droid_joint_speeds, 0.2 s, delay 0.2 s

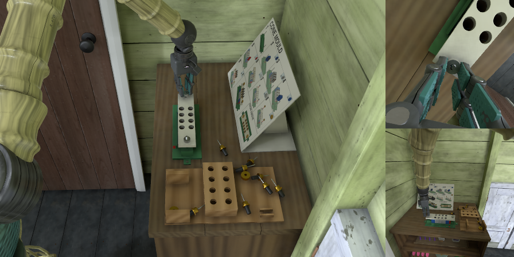R joints 116 -15 -25 89 -132 41 101, 811 -286 921, -1 0 -100, -65 76 0, 20. Torso joints 765. Base. Camera -162 -662 1852, 63 22 -74, 33 -94 0

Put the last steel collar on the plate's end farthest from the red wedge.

[-0.02, 0.00, 0.00, -0.01, 0.01, -0.01, 0.00, 0.88, 0.000, 0.000, 0.000, 0.00]
